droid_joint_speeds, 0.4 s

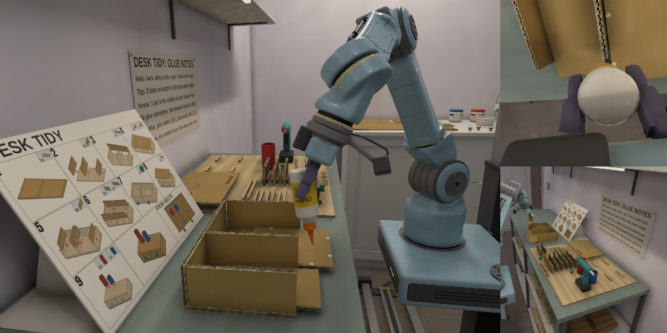R joints -27 26 44 91 -61 70 64, 401 441 1020, 39 12 -92, 3 -99 -11, 37. Torso joints 404. Base. Camera 381 976 1205, 18 -95 -26, -98 -18 -3

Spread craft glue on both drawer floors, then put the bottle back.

[-0.60, 0.41, -0.34, -0.59, -0.43, 0.86, -0.45, 0.54, 0.000, 0.000, 0.000, 0.000]
